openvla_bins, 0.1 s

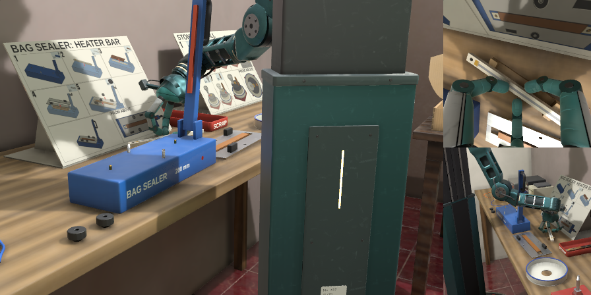R -143 -27 1284, -21 98 5, 70 11 71, 30, tips 0 -24 136, 20 12 137, -20 12 137. Base. Camera 326, 0 -97 -26

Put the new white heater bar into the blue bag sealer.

128 129 128 128 128 128 51 128 128 128 128 128 128 128 128 128 128 128 128
